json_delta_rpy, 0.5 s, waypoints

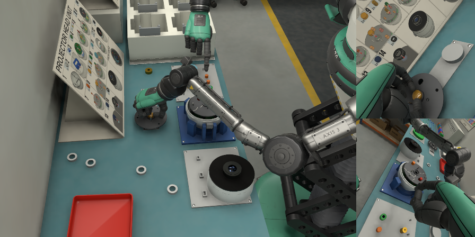R 469 -164 929, 0 5 -100, 3 100 5, 0, tips 33 78 95, 29 110 122, 5 40 64, -10 37 59, -22 38 54. L 623 3 820, 2 1 -100, -97 24 -2, 7, tips 18 -31 106, 18 -61 108, 6 -45 63, -10 -42 56, -22 -42 51. Base. Camera 502 860 1672, 3 -71 -71, -100 -4 0

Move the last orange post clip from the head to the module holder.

{"right": {"position": {"x": 0.2, "y": -0.1, "z": 0.0}, "thumb": {"thumb_x": 0.5, "thumb_y": -0.8, "thumb_z": 0.1}, "index": {"index_x": 0.1, "index_y": -0.1, "index_z": 0.0}, "middle": {"middle_x": 0.0, "middle_y": 0.0, "middle_z": -0.1}, "ring": {"ring_x": -0.1, "ring_y": 0.0, "ring_z": -0.1}, "little": {"little_x": 0.2, "little_y": 0.1, "little_z": 0.5}}, "left": {"position": {"x": 0.1, "y": 0.1, "z": -0.6}, "rotation": {"roll": 0.0, "pitch": 0.1, "yaw": 0.1}, "grip": 0.14, "thumb": {"thumb_x": 0.0, "thumb_y": 3.9, "thumb_z": 0.0}, "index": {"index_x": -0.5, "index_y": -5.2, "index_z": 0.1}, "middle": {"middle_x": 0.0, "middle_y": 0.5, "middle_z": 5.5}, "ring": {"ring_x": 0.0, "ring_y": 1.3, "ring_z": 4.0}, "little": {"little_x": 0.0, "little_y": 1.5, "little_z": 3.5}}}
